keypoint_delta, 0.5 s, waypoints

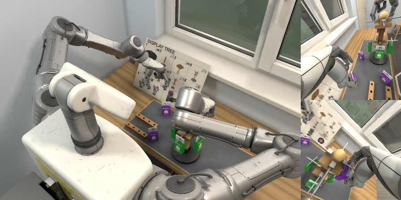R 167 900 742, 7 100 -7, 66 1 75, 49, tips 13 17 134, 26 82 136, 7 82 136, -11 47 61. L -12 958 1010, -1 95 -31, -100 -1 1, 60, tips 12 -13 134, 26 -89 136, 7 -89 136, -11 -44 71. Base. Camera 1192, -3 72 69, 100 5 0

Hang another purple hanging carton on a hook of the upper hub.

R536450479502499487494500522t499495500i500507500m500506500r500496510 L543606544504482457495480455t501500500i500500500m500500500r499500499 B500500500
